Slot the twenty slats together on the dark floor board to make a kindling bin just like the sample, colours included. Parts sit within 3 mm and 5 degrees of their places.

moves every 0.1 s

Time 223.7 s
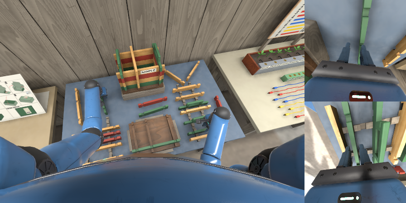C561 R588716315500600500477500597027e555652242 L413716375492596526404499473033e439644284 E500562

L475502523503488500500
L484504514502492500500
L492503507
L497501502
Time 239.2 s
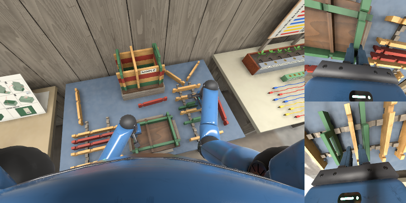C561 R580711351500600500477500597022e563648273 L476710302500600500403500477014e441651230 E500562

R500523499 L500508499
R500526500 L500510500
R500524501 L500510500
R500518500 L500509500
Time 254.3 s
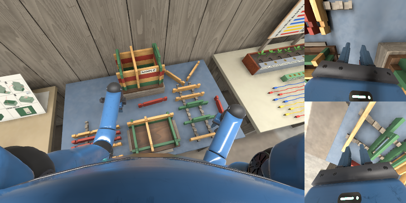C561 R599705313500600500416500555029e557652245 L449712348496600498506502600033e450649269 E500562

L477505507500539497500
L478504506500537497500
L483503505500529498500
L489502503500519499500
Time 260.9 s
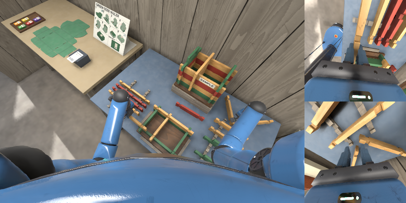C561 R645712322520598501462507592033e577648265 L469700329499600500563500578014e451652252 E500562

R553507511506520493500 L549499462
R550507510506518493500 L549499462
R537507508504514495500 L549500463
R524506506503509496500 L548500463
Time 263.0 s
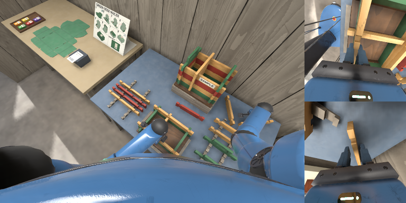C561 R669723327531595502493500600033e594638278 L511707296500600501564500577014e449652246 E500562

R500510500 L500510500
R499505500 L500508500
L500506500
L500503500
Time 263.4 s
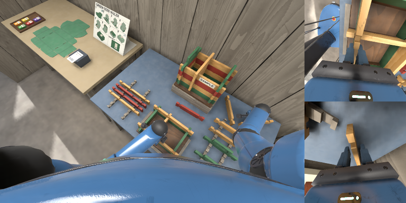C561 R668726327531595502493500600033e595637279 L511711296500600500564500577014e449652246 E500562

hold
hold
R500500500500500500467 L500501500500500500514
hold
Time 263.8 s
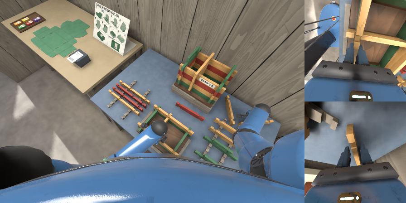C561 R668726327531595502493500600033e595637279 L511711296500600500564500577014e449652246 E500562

hold
L500500500
hold
hold
hold
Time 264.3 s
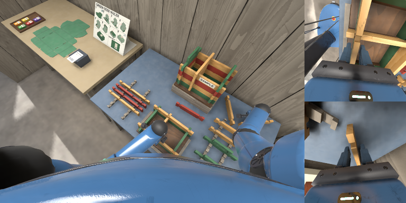C561 R668726327531595502493500600026e595637279 L511711296500600500564500577028e449652246 E500562

hold
hold
hold
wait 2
R500489500 L498489500
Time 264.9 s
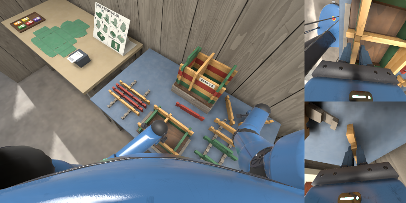C561 R668726327531595502493500600014e595637279 L511711296500600500564500577028e449652246 E500562

R498477499500499500500 L495479501500499500500
R490470498500498500500 L486478502500496500500
R478467497500497500500 L474482503500493500500
R461470495500495500500 L459490506500490500500
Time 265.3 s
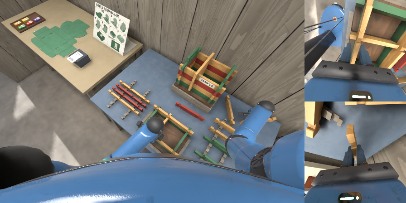C561 R663714326530595503490500600014e586643272 L505702297500600500559499581028e446652243 E500562

R447477494500493501500 L447498508500487500500
R441483493499491501500 L441502509500485501500
R440487492499491501500 L440503509500485501500
R440489492500491501500 L440504509500485500500
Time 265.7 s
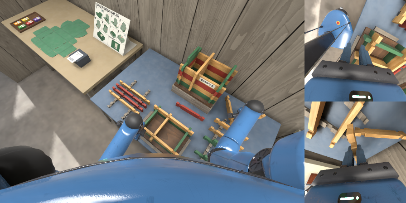C561 R639705324529595506478500598014e570650260 L481702301501600500540500591028e442651232 E500562

R439488493500491501500 L440504509500485501500
R439488493499491501500 L441503509500485501500
R439488493499491501500 L441503510501485501500
R439488493500491501500 L440503510501484501500
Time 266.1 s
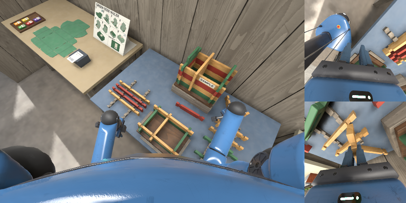C561 R612700321527596510465501594014e557652246 L454704305501600500518500598028e448650226 E500562

R439488493500491501500 L439503510500484502500
R438488492500491501500 L439503510500485502500
R439489493500491501500 L440504510500485501500
R439491493500491501500 L441504510500485501500
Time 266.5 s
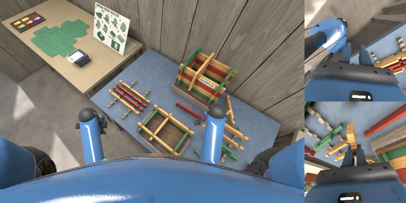C561 R585694317526596514452500588014e554651232 L428705309501600500495500600028e453652234 E500562

R438493493500490501500 L444503509500486501500
R438496493500490500500 L456502507500489501500
R437499492500491500500 L471501505500493501500
R438500492500491501500 L486500503
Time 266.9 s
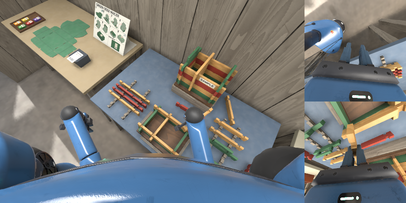C561 R558692314524595517440501580014e561650227 L409706312501600500478500598028e450652244 E500562

R438500492500491501500 L495500501500499501500
R438500493501491501500
R437500493501491500500
R438501493500491500500
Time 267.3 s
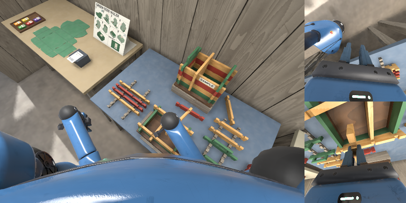C561 R530692311522595522430500571014e565651235 L407706312500600500477500597028e450652245 E500562

R441502493500491500500
R455505494500493500500
R471508497500496501500
R487509499500498501500
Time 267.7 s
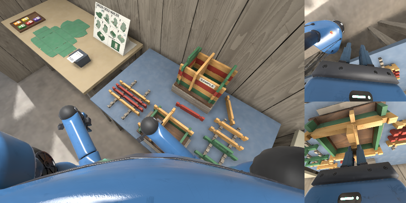C561 R511694308520595524423500564014e560652243 L407706312500600500477500597028e450652245 E500562

R496508500
R500506499 L501499500
R500503500
hold
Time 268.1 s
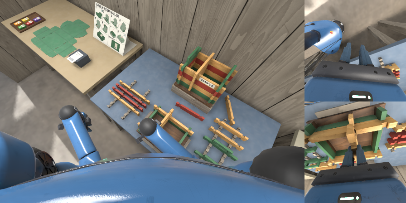C561 R510696308519595524423500563014e559652244 L407706313500600500477500597028e450652245 E500562

hold
hold
hold
R500503499
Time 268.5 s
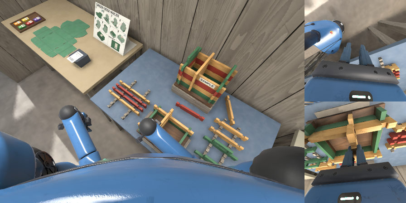C561 R510697308519595524423500563014e560652244 L407706313500600500477500597028e450652245 E500562

R499506499
R499508500
R499509500
R500510500
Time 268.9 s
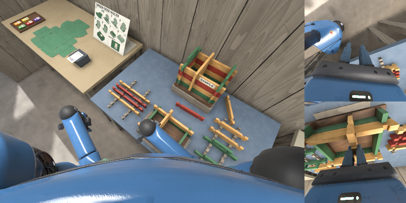C561 R510700308519595524423500563014e560652244 L407706313500600500477500597028e450652245 E500562

R501511500
R500509500
R500506499
R500503500
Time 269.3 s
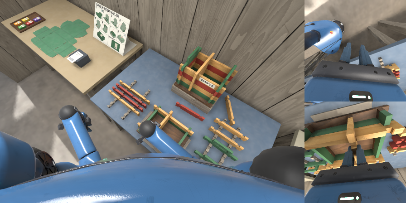C561 R510704308520595524423500563014e560652243 L407706313500600500477500597028e450652245 E500562

R500501500
hold
hold
R500500500
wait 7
R500500500500500500515
hold
R500501500
hold
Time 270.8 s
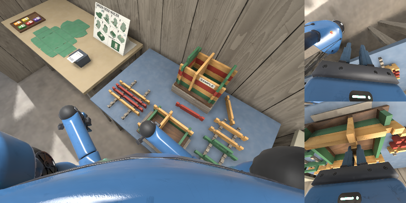C561 R510704308519595524423500563018e560652243 L407706313500600500477500597028e450652245 E500562

hold
hold
hold
hold
R501490500
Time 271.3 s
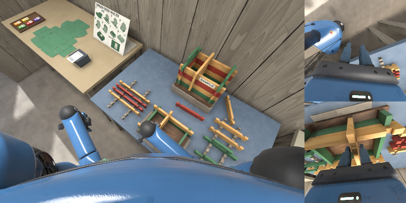C561 R510704308520595524423500563029e560652243 L407706313500600500477500597028e450652245 E500562

R503480501500501500500
R512479503500505501500
R522483506500509503504
R535492510500513505500
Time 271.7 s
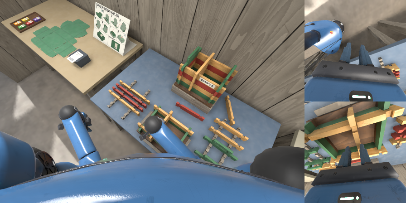C561 R517696310518596522429497571029e561652242 L407706313500600500477500597028e450652245 E500562

R546500513501517506500
R551504514501520506500
R552505512500520506500
R551506508500520506500
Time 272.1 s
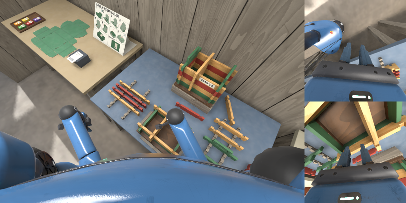C561 R539697316514598517454491588033e563651234 L407706313500600500477500597028e450652245 E500562

R551506503500521506500
R552506496500521505500
R552506492500521504500
R552507489499521504500
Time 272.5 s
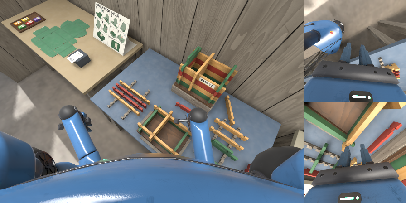C561 R562700314510599512485489598033e558650227 L407706313500600500477500597028e450652245 E500562

R552508489499521505500
R552510490499521504500
R551512490498521503500
R551512490498521503500
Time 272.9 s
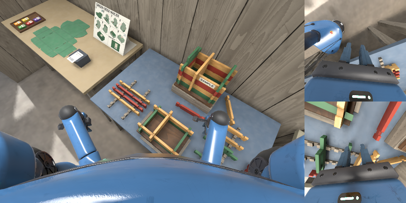C561 R585705309506600508518491598033e551651230 L407706313500600500477500597028e450652245 E500562

R552512490498521503500
R552512489497521503500
R551513490497520503500
R548514491497519502500
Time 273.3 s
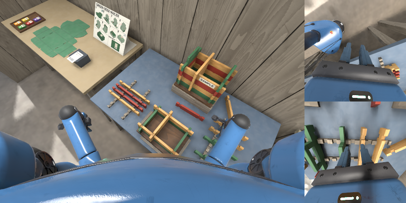C561 R607710304501600503547497588033e553652241 L407706313500600500477500597028e450652245 E500562

R544514491497518502500
R533513493498514501500
R521510496499509500500
R511506498499504500500
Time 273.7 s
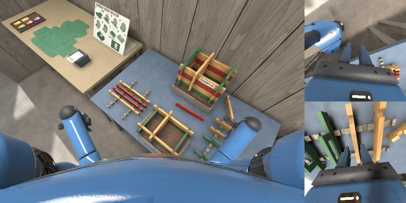C561 R620716302499600501563500578033e560652248 L407706312500600500477500597028e450652245 E500562

hold
R501501500
hold
hold
hold
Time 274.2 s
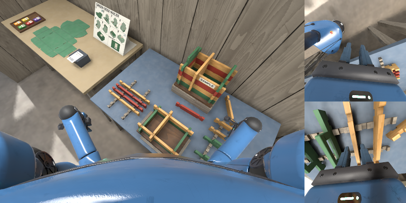C561 R621716302500600500563500578033e561652249 L407706313500600500477500597028e450652245 E500562

R501505500500501499500
R501510500
R500515500
R500518500
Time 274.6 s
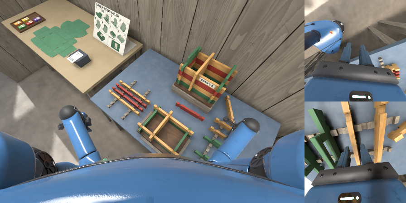C561 R621720302500600500564500577033e561652249 L407706313500600500477500597028e450652245 E500562

R500515500
R500510500
R500505500
hold
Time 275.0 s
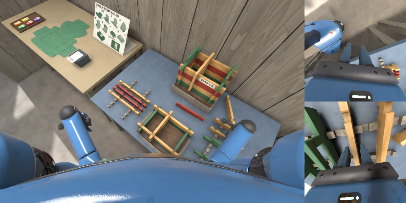C561 R621725302500600500564500577033e561652250 L407706312500600500477500597028e450652245 E500562

hold
R500499500500500500467
R500500500
hold
hold
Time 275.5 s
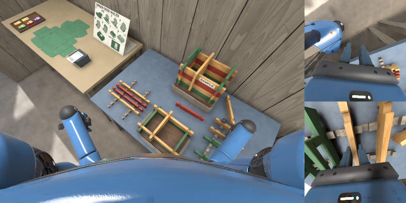C561 R621725302500600500564500577015e562652250 L407706313500600500477500597028e450652245 E500562

hold
hold
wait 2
R498490500
R495480501500498500500
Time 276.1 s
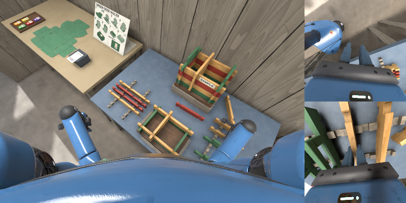C561 R620724302500600500564500577014e561652249 L407706312500600500477500597028e450652245 E500562

R485474504500494500500
R474470506500490500500
R463470508499487500500
R457472510499484501500
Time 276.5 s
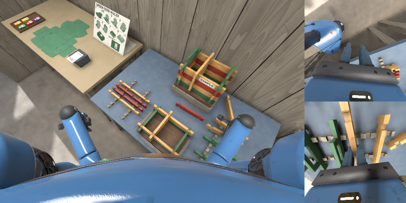C561 R610711304501600500552500585014e556652245 L407706313500600500477500597028e450652245 E500562

R454474511500483501500
R453475511500483501500
R453476512500482501500
R453477512500482501500
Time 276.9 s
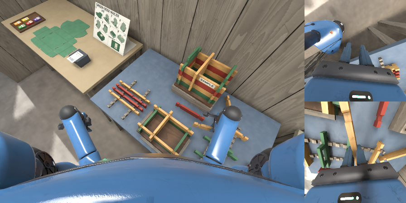C561 R589700310501600500528500596014e553652239 L407706313500600500477500597028e450652245 E500562

R451482512500482501500
R450488512500481501500
R449492512500481501500
R449493513500481501500
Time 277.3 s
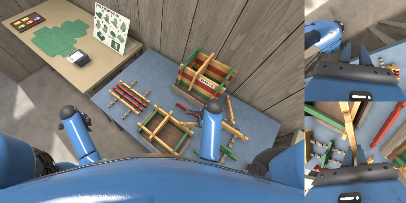C561 R567693315501600500500500600014e556652237 L407706313500600500477500597028e450652245 E500562

R448493513500480501500
R448493513500481501500
R449494513500481501500
R448495513500481501500
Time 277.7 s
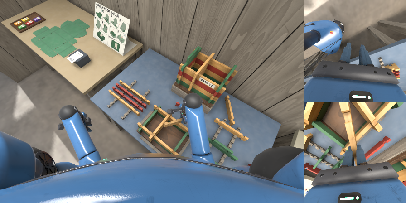C561 R545690320501600500470500595014e557652244 L407706313500600500477500597028e450652245 E500562

R448497514500481501500
R448499514499480501500
R448502513499480501500
R448504513500481501500
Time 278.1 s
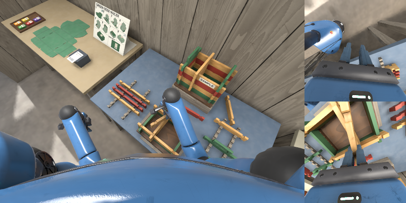C561 R522690326501600500443501582014e553652256 L407706313500600500477500597028e450652245 E500562

R450507513500482501500
R454510512500483501500
R465510509501487501500
R477509505501492501500
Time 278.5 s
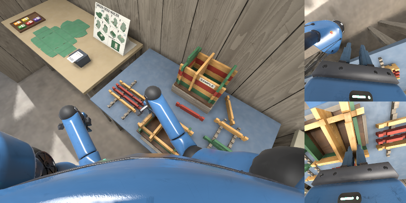C561 R503694331501600500425501566014e545650264 L407706312500600500477500597028e450652245 E500562

R489508503500496501500
R497507501
R500505500
R500503500
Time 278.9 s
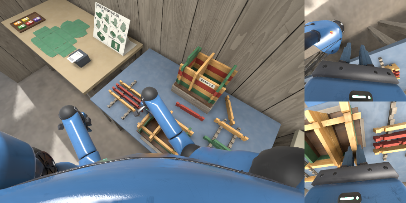C561 R500697331500600500423500564014e544649266 L407706313500600500477500597028e450652245 E500562

hold
hold
hold
R500503500
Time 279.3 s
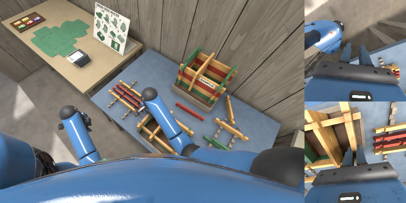C561 R500698332500600500423500564014e544649266 L407706312500600500477500597028e450652245 E500562

R501507500
R501508500
R500508500
R500510500
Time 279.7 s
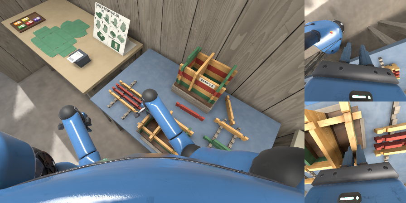C561 R500702332500600500423500564014e544649265 L407706313500600500477500597028e450652245 E500562

R500511499
R500509500
R500506500
R500503500
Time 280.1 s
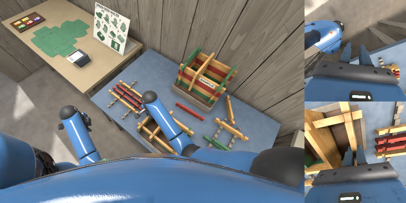C561 R500705332500600500423500564014e544649265 L407706313500600500477500597028e450652245 E500562

hold
R500501499
hold
R500501499499499500515
hold
R500501499500500500500
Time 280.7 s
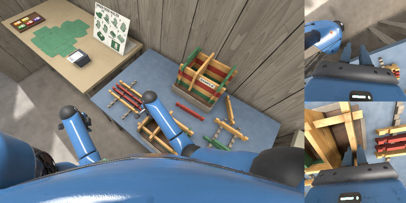C561 R500705332500600500422500563023e544649265 L407706313500600500477500597028e450652245 E500562

R500500500
hold
hold
hold
R501490500 L504500505500495501500
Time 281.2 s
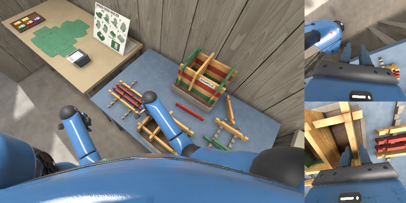C561 R500705331500600500423500563029e544649265 L407706313500600500476500597028e450652245 E500562

R503479499500501500500 L509501512501489501500
R512477498500504500500 L515502520502482502500
R523481497500508500504 L521503527503475503500
R538489496500513500500 L525503532504471502500
